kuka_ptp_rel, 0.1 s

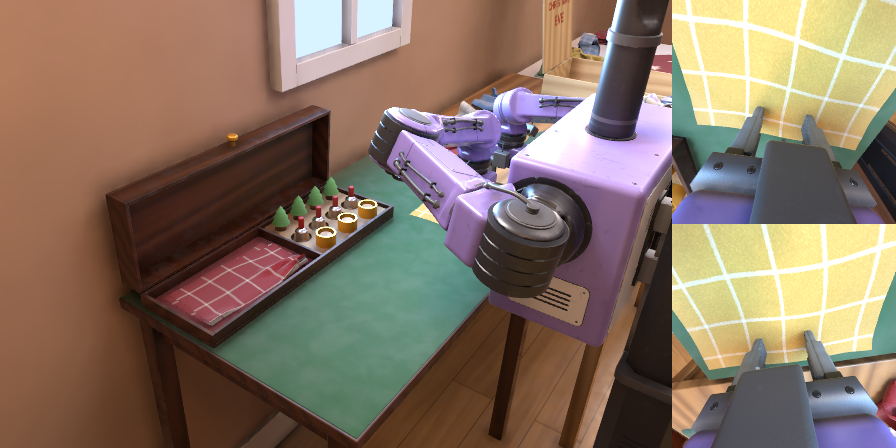R joints 129 107 43 131 -69 -110 -26, 341 -396 13, 0 0 -100, 100 0 0, 56. L joints 98 -23 73 72 -51 -87 27, 344 -215 13, 0 0 -100, -100 0 0, 56. Torso joints 650. Base. Camera -137 888 692, 52 -69 -51, -79 -61 0

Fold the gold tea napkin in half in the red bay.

R: PTP_REL {A1 0.00, A2 -0.07, A3 -0.06, A4 -0.03, A5 -0.09, A6 0.05, A7 -0.02}
R: GRIP(52.0)
L: GRIP(52.0)
